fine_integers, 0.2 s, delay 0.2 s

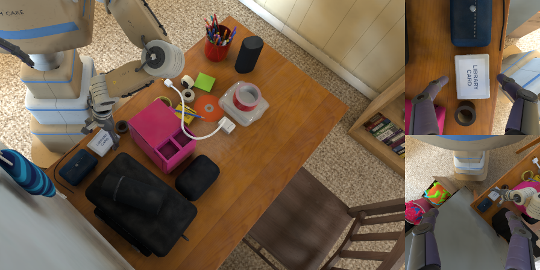R 282 37 434, 0 0 -100, 0 100 0, 126, tips 0 -74 146, 0 74 147. L 328 223 33, 21 -15 -97, -60 -80 -1, 94, tips 0 55 146, 0 -55 147. Camera 795 447 1189, -38 11 -92, 5 99 10
28186,3654,43440,-2,-31401,31,12610,0,-7437,14613,0,7362,14674,32819,22287,3309,28829,-9688,3767,9429,0,5549,14594,0,-5539,14684

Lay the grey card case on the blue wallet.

28157,3656,43440,-2,-31409,16,12610,0,-7436,14613,0,7360,14675,32785,22337,1214,28744,-9696,3867,6746,0,4063,14601,0,-3382,14591
